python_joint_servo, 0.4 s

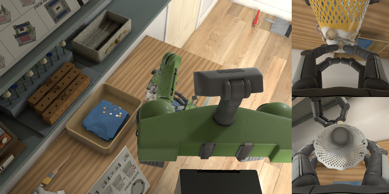R joints -8 13 9 44 133 -82 10, 561 90 199, 33 93 14, 92 -29 -28, 112, tips 18 -64 147, 18 64 147, -18 64 147, -18 -62 147. L joints -11 4 72 30 24 -126 29, 595 184 269, 14 33 -94, -93 37 0, 10, tips 18 13 131, 18 -13 131, -18 -7 131, -18 8 130. Torso joints 841. Base. Camera -527 263 1606, 62 -3 -78, 0 -100 3
right.servo_j([-0.133, 0.224, 0.162, 0.772, 2.319, -1.425, 0.180])
right.gripper.move(0.112)
right.move_thumb(0.018, -0.064, 0.147)
right.move_index(0.018, 0.064, 0.147)
right.move_middle(-0.018, 0.064, 0.147)
right.move_ring(-0.018, -0.062, 0.147)
left.servo_j([-0.197, 0.072, 1.258, 0.526, 0.419, -2.206, 0.509])
left.gripper.move(0.010)
left.move_thumb(0.018, 0.013, 0.131)
left.move_index(0.018, -0.013, 0.131)
left.move_middle(-0.018, -0.007, 0.131)
left.move_ring(-0.018, 0.008, 0.130)
torso.move(0.841)
base.move(0.000, 0.000, 0.000)

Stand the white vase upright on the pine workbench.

right.servo_j([-0.134, 0.226, 0.159, 0.769, 2.326, -1.429, 0.177])
right.gripper.move(0.097)
right.move_thumb(0.017, -0.038, 0.150)
right.move_index(0.019, 0.022, 0.148)
right.move_middle(-0.017, 0.021, 0.148)
right.move_ring(-0.017, -0.026, 0.148)
left.servo_j([-0.195, 0.145, 1.216, 0.490, 0.413, -2.196, 0.503])
left.gripper.move(0.021)
left.move_thumb(0.018, 0.018, 0.131)
left.move_index(0.018, -0.018, 0.131)
left.move_middle(-0.018, -0.018, 0.131)
left.move_ring(-0.018, 0.018, 0.130)
